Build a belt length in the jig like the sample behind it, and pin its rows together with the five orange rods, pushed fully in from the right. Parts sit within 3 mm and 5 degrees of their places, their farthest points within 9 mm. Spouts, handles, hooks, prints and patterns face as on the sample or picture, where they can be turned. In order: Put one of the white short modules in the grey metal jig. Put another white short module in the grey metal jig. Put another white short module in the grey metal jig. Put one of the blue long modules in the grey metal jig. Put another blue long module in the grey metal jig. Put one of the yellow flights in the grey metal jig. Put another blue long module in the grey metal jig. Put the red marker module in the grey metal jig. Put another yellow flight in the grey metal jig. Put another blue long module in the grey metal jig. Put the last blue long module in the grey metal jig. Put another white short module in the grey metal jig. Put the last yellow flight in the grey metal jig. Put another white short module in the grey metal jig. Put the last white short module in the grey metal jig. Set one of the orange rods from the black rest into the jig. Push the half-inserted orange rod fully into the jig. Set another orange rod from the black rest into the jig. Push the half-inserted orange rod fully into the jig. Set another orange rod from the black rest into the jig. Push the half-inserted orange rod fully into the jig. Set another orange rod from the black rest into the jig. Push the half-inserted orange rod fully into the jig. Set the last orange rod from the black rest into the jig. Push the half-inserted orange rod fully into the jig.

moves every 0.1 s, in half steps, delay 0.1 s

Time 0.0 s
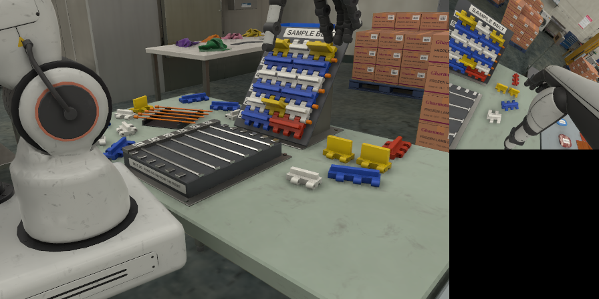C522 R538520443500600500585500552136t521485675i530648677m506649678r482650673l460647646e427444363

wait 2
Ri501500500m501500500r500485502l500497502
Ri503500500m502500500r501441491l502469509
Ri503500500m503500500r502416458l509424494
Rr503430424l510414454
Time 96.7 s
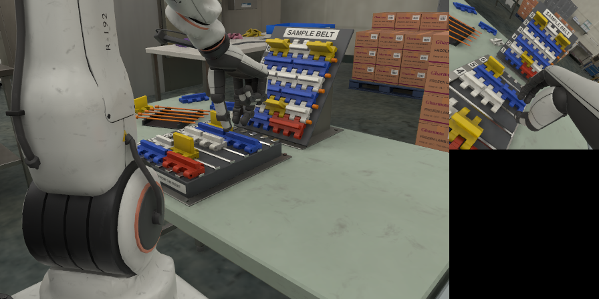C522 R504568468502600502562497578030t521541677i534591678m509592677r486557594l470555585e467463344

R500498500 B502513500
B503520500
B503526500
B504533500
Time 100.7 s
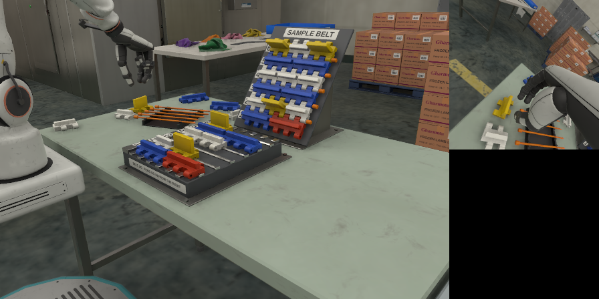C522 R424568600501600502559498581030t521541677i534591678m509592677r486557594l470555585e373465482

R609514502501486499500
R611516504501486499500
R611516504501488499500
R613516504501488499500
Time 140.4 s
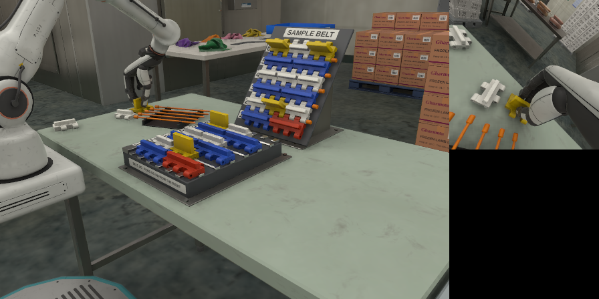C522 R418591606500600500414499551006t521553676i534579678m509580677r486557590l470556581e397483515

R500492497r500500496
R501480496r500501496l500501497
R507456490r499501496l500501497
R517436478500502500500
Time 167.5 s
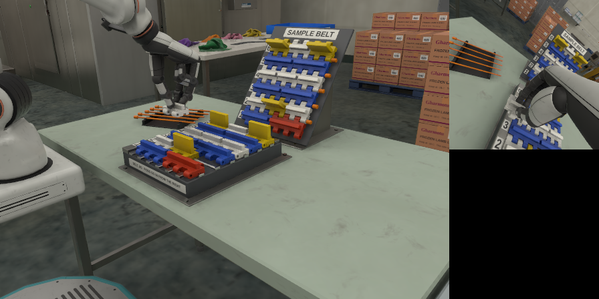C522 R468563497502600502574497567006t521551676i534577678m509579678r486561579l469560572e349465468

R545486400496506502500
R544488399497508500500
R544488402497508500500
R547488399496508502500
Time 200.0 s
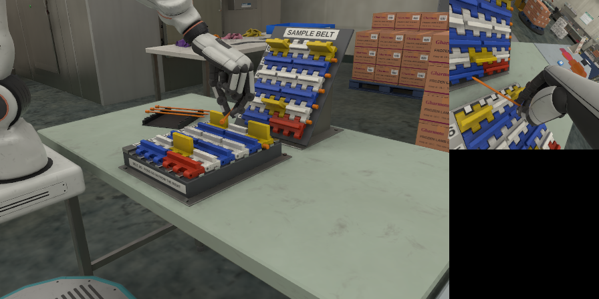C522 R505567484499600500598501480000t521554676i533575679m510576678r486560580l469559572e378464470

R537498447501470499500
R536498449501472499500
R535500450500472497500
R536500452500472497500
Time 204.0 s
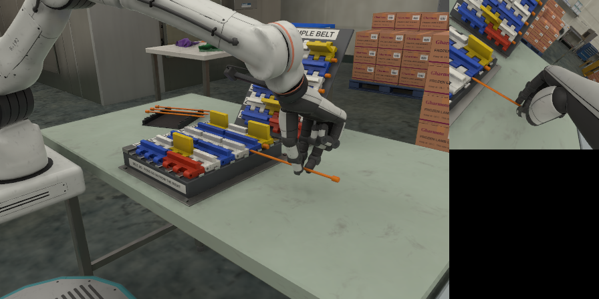C522 R540585439500600501573500569000t520554676i534575678m509576677r486561579l469559572e427491446

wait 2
R497498500
R501498496
R507498493
R505498494
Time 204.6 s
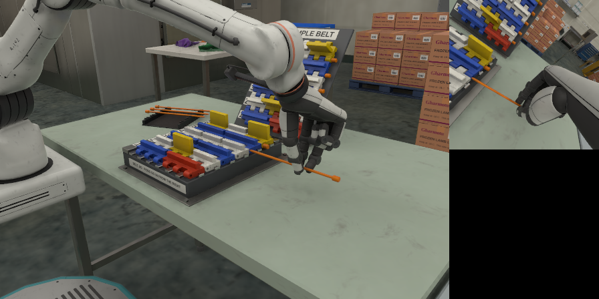C522 R540585438500600501572500569000t521554676i534575678m509576677r486561579l469559572e427492446

hold
R499498499
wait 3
R497498503
R496498504499504499500
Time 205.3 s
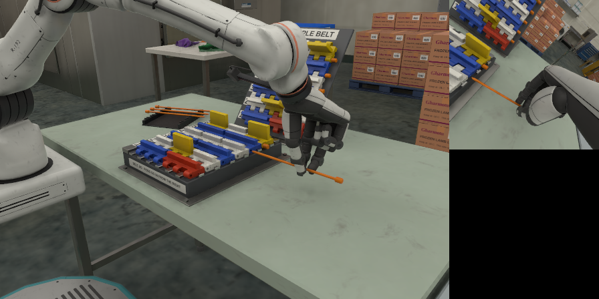C522 R541585437500600501573500569000t521554676i534575678m509576677r486561579l469559572e428492445

R493498505
R492496506499502499500
R490498507
R489498509
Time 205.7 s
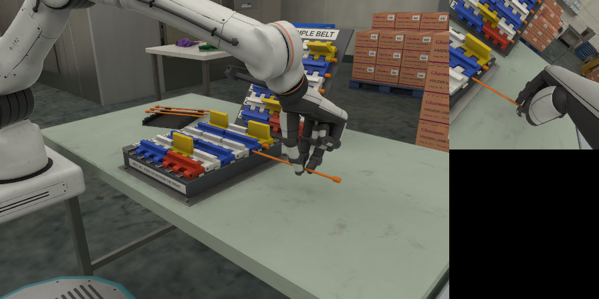C522 R540585439500600500574500567000t521554676i534575678m509576677r486561579l469559572e426490447

R489498509
R493498507
hold
hold
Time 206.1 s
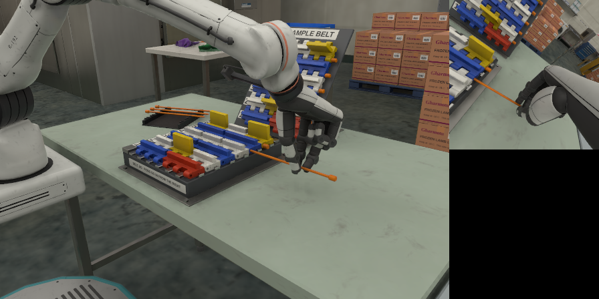C522 R539585440500600500574500567000t521554676i534575678m509576677r486561579l469559572e425489447

hold
R488498510
R477498522
R467496533
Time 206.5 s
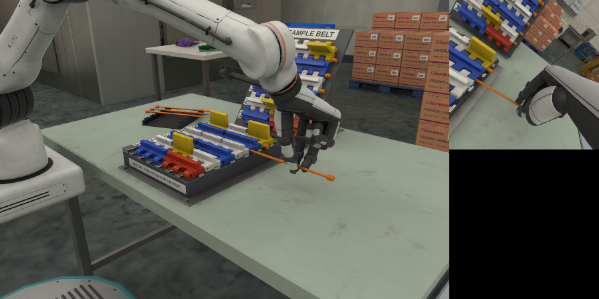C522 R537585441500600500574500567000t520554676i534575678m509576677r486561579l469559572e424488448

R462498538
R457498544
R452498546t504520493i498489496
R454496547
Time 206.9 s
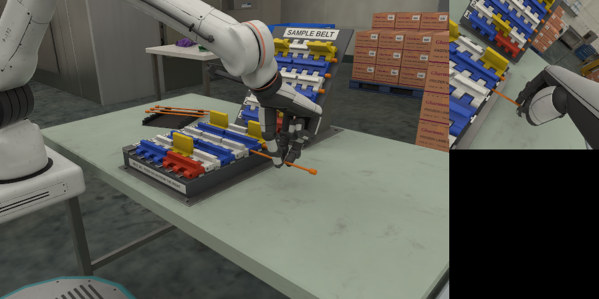C522 R529585450501600500574500567000t520554676i534575678m509576677r486561579l469559572e418482452

R457498544
R463498537
R471498528
R484498515
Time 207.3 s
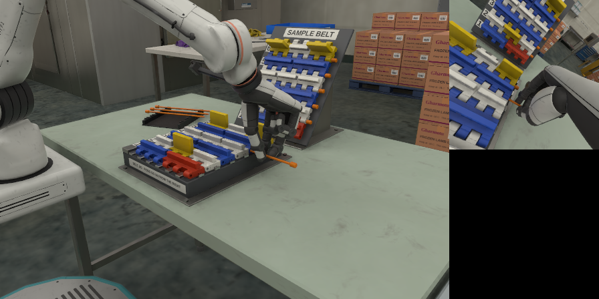C522 R521585458501600499574500567000t521554676i535575678m509576677r486561579l469559572e410476456

hold
hold
hold
hold
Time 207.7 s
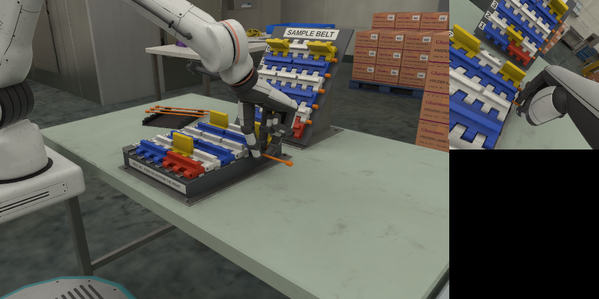C522 R520585459500600500574500567000t521554676i535575679m509576677r486561579l469559572e409475457

hold
R499498499
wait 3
R499498499t501511497i498494498m500496498
R500498497t500501500i500499500m500499500
R503498497t500499500i500501500m500501500
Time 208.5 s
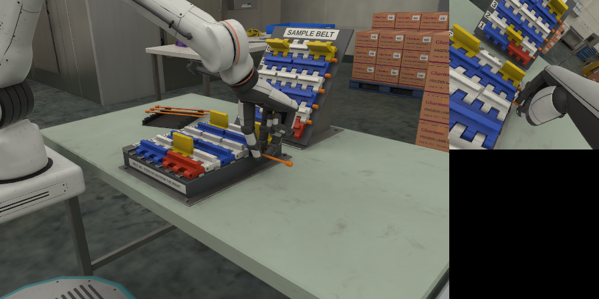C522 R520585459500600500574500567001t521553676i535575679m509576678r486561579l469559572e409475457

R505498494t500499500i500501500m500502500
R522498476t500498499i500502499m500502499
R541498456t500498500i500503500m500503500
R560500438500498500500t500491500i501513499m500509500r500498505l501498504
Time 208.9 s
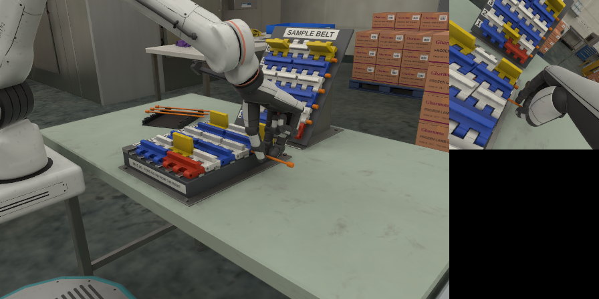C522 R525585453500600500574500567006t521551676i535578678m509579677r486561579l469559572e414478454

R566500431500496500500t500493501i499511500l500498505
R565500426t500496500m500506500r500498510l501498508
R549498431500498500500i499501500r500499507l501499506
R516496447t500501500m500501500l500500504
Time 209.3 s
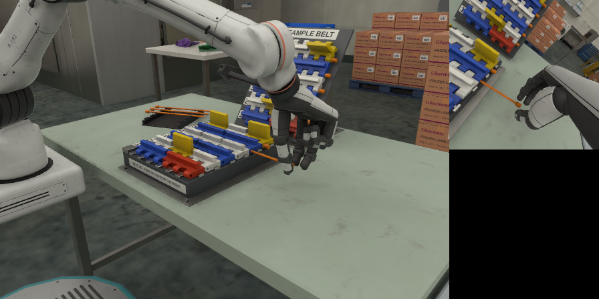C522 R539585438499600500572501569022t521545676i534588678m509587678r486558589l470556580e427491446

R483496465r500500503l500500502
R469496496500500497500r500500503l500500503
R467496518
R463498537r500499502
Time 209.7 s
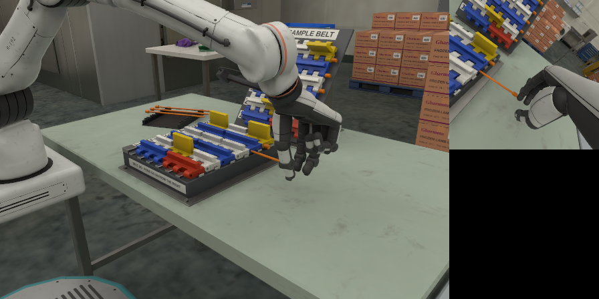C522 R535585435500600501572500569021t521545677i534588678m509588678r486558592l469556583e425490444

R455498546l501499501
R451498550
R450498552i500501500
R453498549
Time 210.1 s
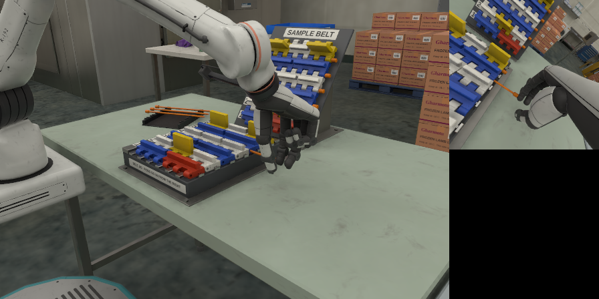C522 R526585444501600500572500569021t521545677i534587678m509588678r486557594l470555585e417482449

R455498546
R463498537
R473498527
R482498516
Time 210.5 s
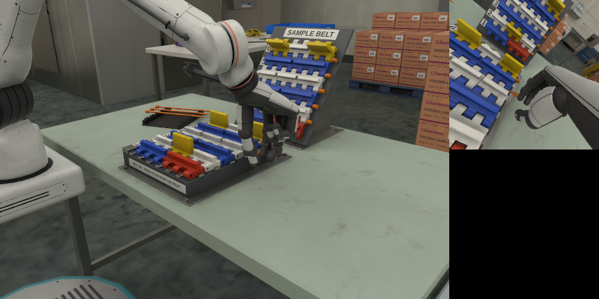C522 R518585452500600500572500569021t521545677i533588678m509588678r486557594l470555585e410476454

R491500510
R496498504
Ri500499500
hold
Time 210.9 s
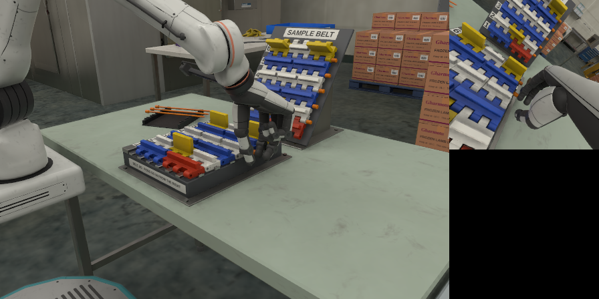C522 R517585454500600500572500569021t521545677i534588678m509588678r486557594l470555585e408475455

hold
R504494496
R507484493
R500460500
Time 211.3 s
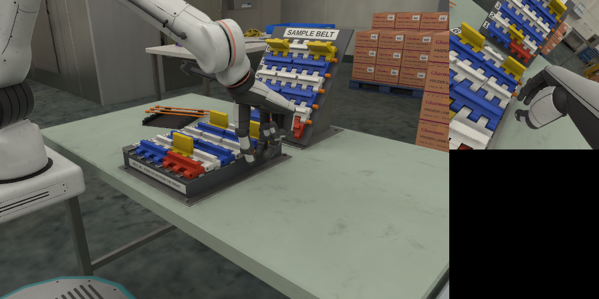C522 R517584453500600500572500569021t521545677i534587678m509588678r486557594l470555585e409475455

R488438513500504500500
R470430535500516500500
R456440554500526500500
R453462557497534500500
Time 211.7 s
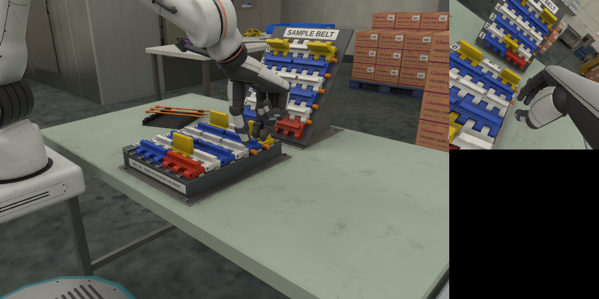C522 R513572458500600501577500563021t521545677i534587678m509588678r486557594l470555585e401471458

R456480554499538501500
R458492551500536500500
R460498550500536500500
R464500545500534500500
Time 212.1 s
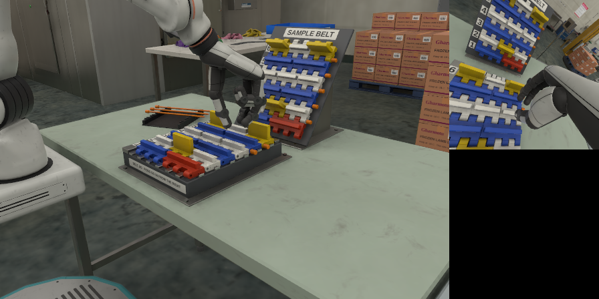C522 R504568470500600500592500539021t521545677i534587678m509588678r486557594l470555585e383465465

R466502542500532500500
R469504540499530501500
R473502535499526501500
R473502535500526500500
